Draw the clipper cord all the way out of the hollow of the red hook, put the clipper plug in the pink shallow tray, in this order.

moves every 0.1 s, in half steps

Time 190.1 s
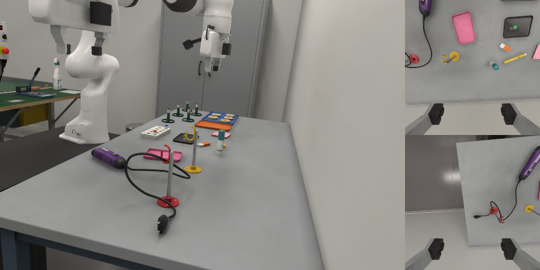C515 R442507395500600500530500595080e324444412 L509514502500600500530500595080e408449566

L500500500500500500460
R496500489 L495504490500498500460
R490500469 L488512474500496497460
R484500451 L477522450500492497500
R481500440 L466530433500488494466
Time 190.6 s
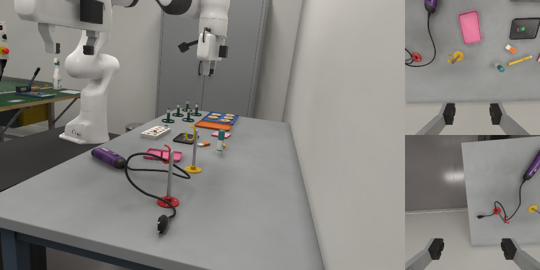C515 R440507388500600500530500595080e323444412 L505517494501600500525500597040e408449565

R480500435 L460538419500486494500
R480500432 L455538412500486494500
R480500432 L459538413500486494500
R479500433 L459540413500486494500
R482500442 L458540412498486493500
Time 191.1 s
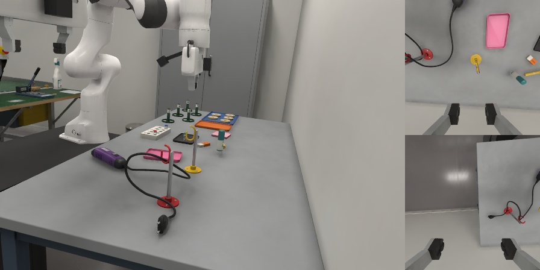C515 R434507369500600500530500595080e322444411 L494528470507600501511499599035e410452558

R486500456 L456540411498486493500
R490500472 L457538413498484493500
L457540413500484494500
L458540412500486494500
R501500501 L458540412498486493500
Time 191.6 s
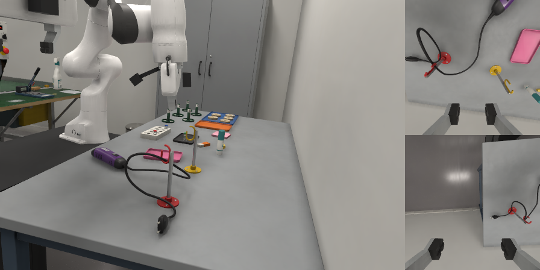C515 R433507364500600500530500595080e322444410 L482539446512599502495499600035e414458546

L457538413498486493500
L457538413498486493500
L463546419500488494500
R500500500 L469552427498492496500
L480548445
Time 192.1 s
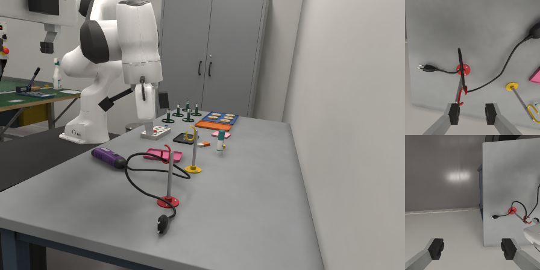C515 R433507364500600500530500595080e322444410 L471551424517599503483500599035e415470530

L489538464499500499500
L497522482
hold
L500500500
L500500500500500500500
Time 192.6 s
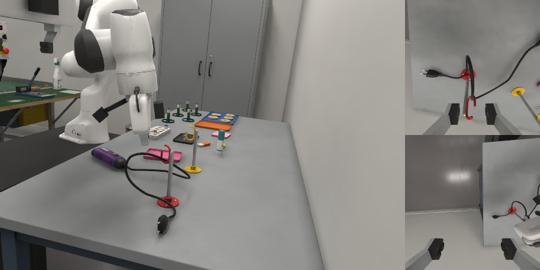C515 R433507364500600500530500595080e322444410 L470555421517598503484500599035e416474526

L500500500
hold
L501506501
L503518500
L506532500
